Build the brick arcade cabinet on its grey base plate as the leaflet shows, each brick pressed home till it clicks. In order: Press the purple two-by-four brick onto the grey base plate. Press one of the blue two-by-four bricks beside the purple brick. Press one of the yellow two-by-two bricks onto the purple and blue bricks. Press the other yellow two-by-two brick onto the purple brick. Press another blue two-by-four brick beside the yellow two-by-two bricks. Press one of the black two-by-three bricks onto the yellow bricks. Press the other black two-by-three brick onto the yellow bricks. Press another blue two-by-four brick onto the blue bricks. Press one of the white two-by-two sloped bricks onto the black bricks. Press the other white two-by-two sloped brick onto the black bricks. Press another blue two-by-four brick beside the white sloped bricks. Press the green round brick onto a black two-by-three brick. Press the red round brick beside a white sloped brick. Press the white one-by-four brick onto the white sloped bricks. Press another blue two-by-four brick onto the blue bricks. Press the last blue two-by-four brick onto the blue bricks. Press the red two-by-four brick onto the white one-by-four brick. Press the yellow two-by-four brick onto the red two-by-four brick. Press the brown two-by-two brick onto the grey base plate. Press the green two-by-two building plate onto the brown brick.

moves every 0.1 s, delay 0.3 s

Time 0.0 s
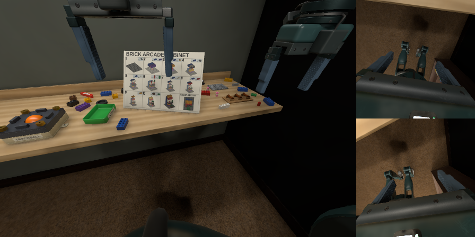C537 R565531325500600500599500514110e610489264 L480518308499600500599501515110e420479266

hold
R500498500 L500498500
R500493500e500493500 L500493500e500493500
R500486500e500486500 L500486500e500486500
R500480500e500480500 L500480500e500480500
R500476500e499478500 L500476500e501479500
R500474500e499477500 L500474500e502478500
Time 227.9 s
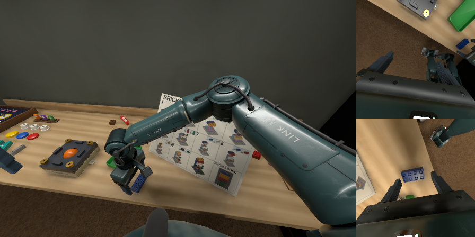C537 R460618309500600500468500405077e529532314 L391567286500600500599500515110e366538220

R501508504
R502515506500501500500
R501516504
R500513501
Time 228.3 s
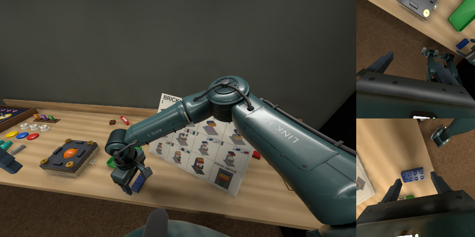C537 R460618309500600500467500406074e529533314 L391567286500600500599500515110e366538220

R500508500
hold
hold
R500500500500500500478
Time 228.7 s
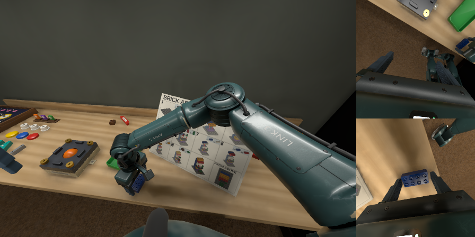C537 R461624310500600500467500406074e528536315 L391567286500600500599500515110e366538220

hold
hold
hold
hold
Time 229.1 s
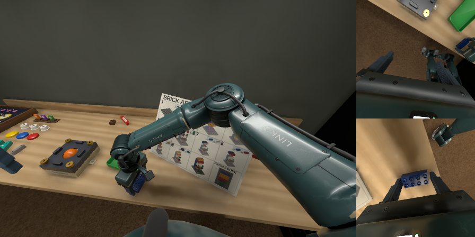C537 R461625310500600500467500406067e528537315 L391567286500600500599500515110e366538220

hold
R500483500
R502464500
R510453500
R518451499500499500500
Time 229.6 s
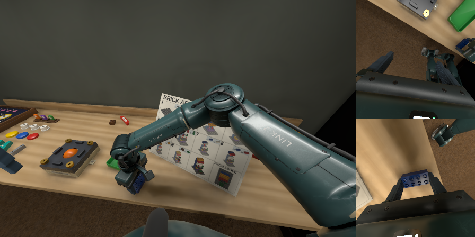C537 R461625310500600500467500406062e528537315 L391567286500600500599500515110e366538220

R528454499500498500500e531466501
R536459498499498499500
R543465497499498499500
R547470497500498499500
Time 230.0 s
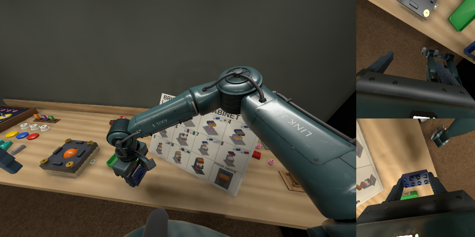C537 R465607310499600501467501406062e535526315 L391567286500600500599500515110e366538220

R550473498500498499500
R550475498
R550476497499499500500
R551475497500498500500
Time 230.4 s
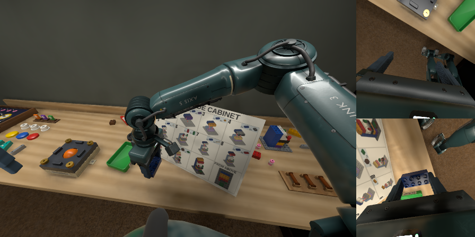C537 R481592309500600501470500405062e553514315 L391567286500600500599500515110e366538220

R551475499500498499500e553492480
R550475501500498499500e551494476
R550475505499498499500e550499474
R549475508
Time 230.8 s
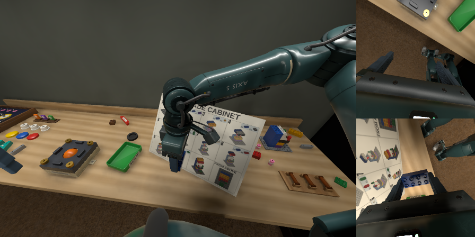C537 R503581308499600501472500404062e576510311 L391567286500600500599500515110e366538220

R549475512499499499500
R548475515500498499500
R547475519500498499500
R546475522
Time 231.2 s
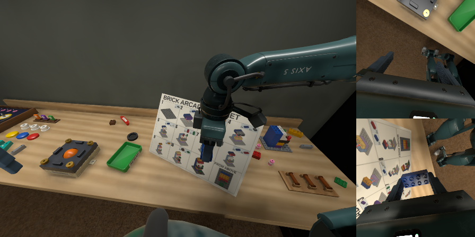C537 R523570310499600500475500403062e598509300 L391567286500600500599500515110e366538220

R544476523500499499500e520507479
R545475524500498499500e516506482
R544475525e512506487
R544476525500498500500e509505490
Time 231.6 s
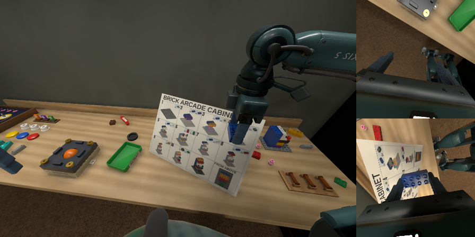C537 R543560317499600500477500403062e612514290 L391567286500600500599500515110e366538220

R545478525e507503491
R546483525500499499500
R544500524500498499500
R539519522
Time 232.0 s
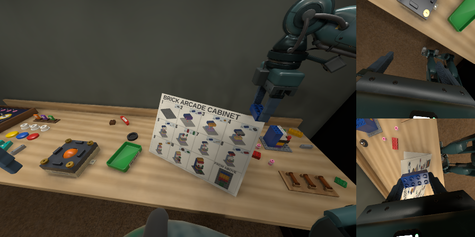C537 R562549328499600500480500402062e618517283 L391567286500600500599500515110e366538220

R527538516500498499500
R513549508
R504554503500498500500
R501553501e507515493
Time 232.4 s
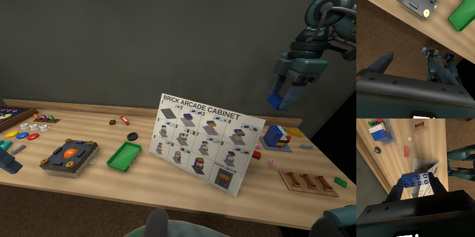C537 R580549337499600500482500402062e621520281 L391567286500600500599500515110e366538220

R500546501
R499535500501499500500
R499520500
hold
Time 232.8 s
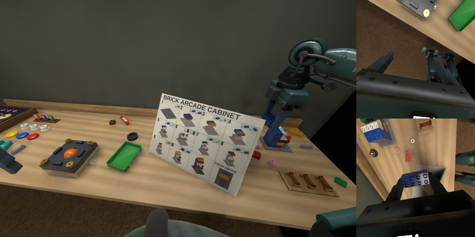C537 R584570339500600500485500401062e625528278 L391567286500600500599500515110e366538220

hold
hold
hold
hold
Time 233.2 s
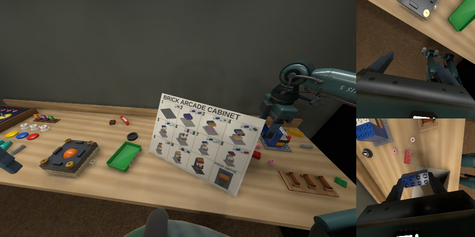C537 R584580339500600501485501401062e625531277 L391567286500600500599500515110e366538220

R500499500
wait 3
B501498500
B503494500
B505488500
R501501501 B508482500
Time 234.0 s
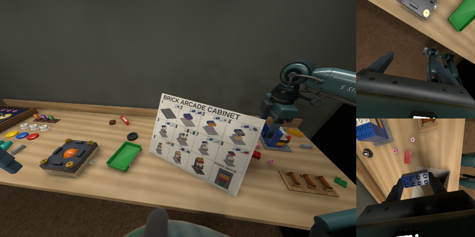C537 R584579339500600501485501401062e625531277 L391567286500600500599500515110e366538220

B510477500
B512472500
B514469500
B515466500
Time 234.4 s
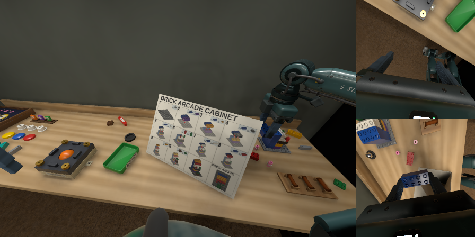C537 R584579339500600501485501401062e626531278 L391567286500600500599500515110e366538220

B516464500
B516463501
B516464501
B515466500
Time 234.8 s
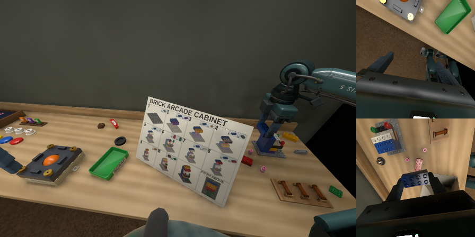C537 R584579340500600501485501401062e625531278 L391567286500600500599500515110e366538220

B514469500
B512473500
B510477500
B508483500
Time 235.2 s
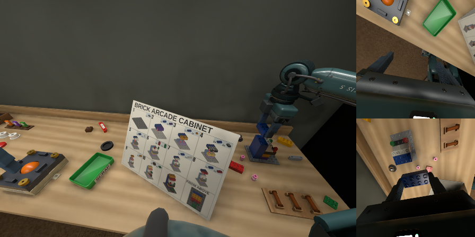C537 R584580339500600501485501401062e625531277 L391567286500600500599500515110e366538220

B505489500
B502495500
hold
hold
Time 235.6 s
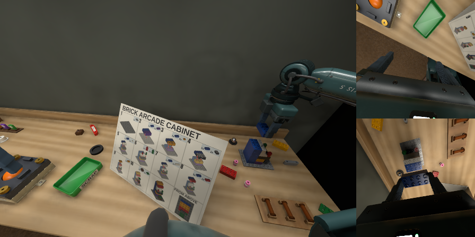C537 R584580339500600500485500401062e625531277 L391566286500600500599500515110e366538220

hold
hold
R500517500
R500534500
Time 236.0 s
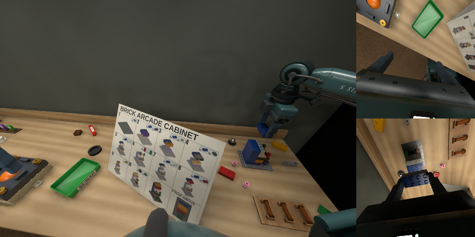C537 R584579340500600501485501401062e625531278 L391567286500600500599500515110e366538220

R501541500
R501536501
R501521500
R500507500
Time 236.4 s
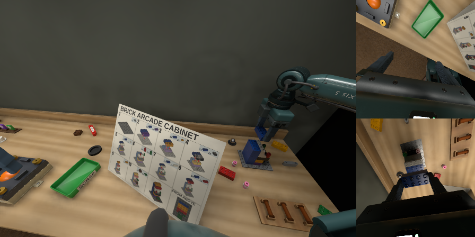C537 R584586340500600500485501401062e626532278 L391567286500600500599500515110e366538220

hold
hold
R500500500
hold
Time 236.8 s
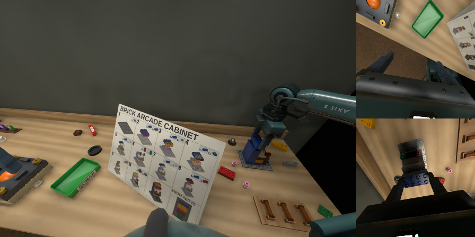C537 R584596340501600501485501401062e626535278 L391567286500600500599500515110e366538220

hold
R500501499
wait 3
R498501502
R497502503
R498502502
R499502501
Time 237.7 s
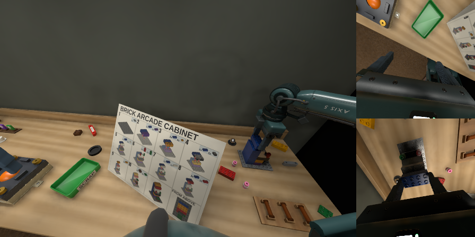C537 R584596339501600501485501401062e626535278 L391567286500600500599500515110e366538220

R500504500
R500506500
R500509500
R500511500
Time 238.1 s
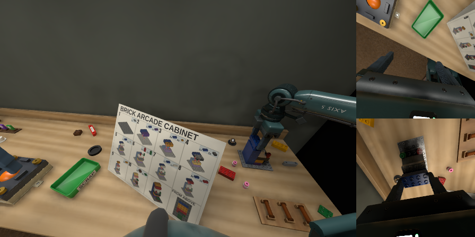C537 R583597340500600501485501401062e625535279 L391567286500600500599500515110e366538220

R500514500
R500517500
R500515500499500501500
R500514500
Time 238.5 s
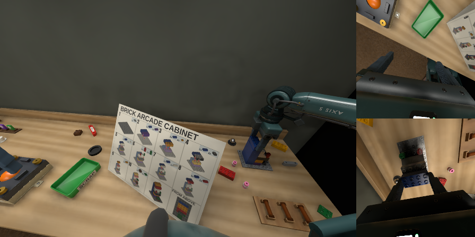C537 R583599341501600501485501401062e625535279 L391567286500600500599500515110e366538221

R500508500
R500502500
R500501500
hold
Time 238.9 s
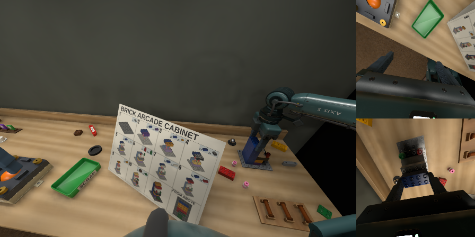C536 R583600341501600501485501401062e625535280 L391567286500600500599500515110e367538221

hold
hold
R500501500500500500510
R500501500500500500509
R500500500
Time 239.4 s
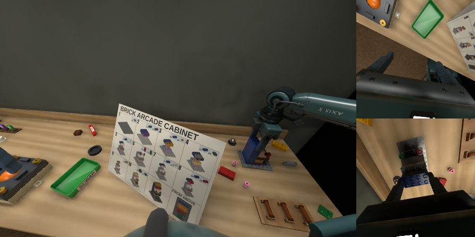C537 R583599340501600501485501401062e625535279 L391566286500600500599500515110e366538220

hold
hold
hold
R500485500500505500500
R498470499500512500500e500491498
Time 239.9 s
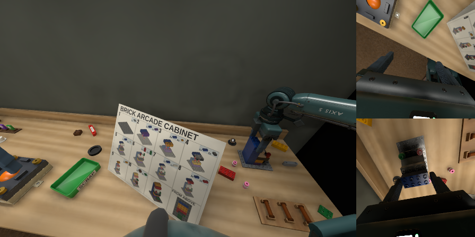C537 R583600340501600501485501401071e625535279 L391567286500600500599500515110e366538220

R491465494500523500500e500489498
R483470489500532500503e499490500
R475485484500537500500e498495503
R470499480500538500504e497497505
